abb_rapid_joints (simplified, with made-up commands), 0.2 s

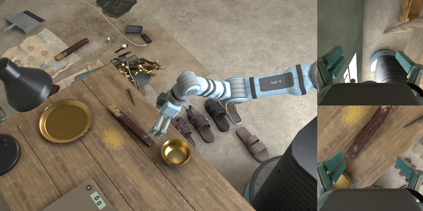R joints 50 40 78 22 -105 31, 506 -513 818, 37 -26 -89, -71 -70 -9, 120. L joints 68 6 46 0 -114 0, 548 268 766, 0 4 -100, 9 -100 -4, 120. Torso joints 138. Camera 898 -8 1796, -37 -46 -81, -78 62 0
T_ROB_R: MoveAbsJ [50.5,40.5,77.7,21.5,-105.5,30.9], v10, fine, tool0;
T_ROB_R: g_MoveTo 119.9;
T_ROB_L: MoveAbsJ [68.0,5.7,46.3,-0.1,-114.5,-0.1], v10, fine, tool0;
T_ROB_L: g_MoveTo 120.0;
Set_torso [138.0];

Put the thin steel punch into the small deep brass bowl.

T_ROB_R: MoveAbsJ [50.6,44.1,70.9,18.5,-98.5,40.7], v300, fine, tool0;
T_ROB_R: g_MoveTo 79.9;
T_ROB_L: MoveAbsJ [68.0,5.7,46.3,-0.2,-114.5,-0.1], v10, fine, tool0;
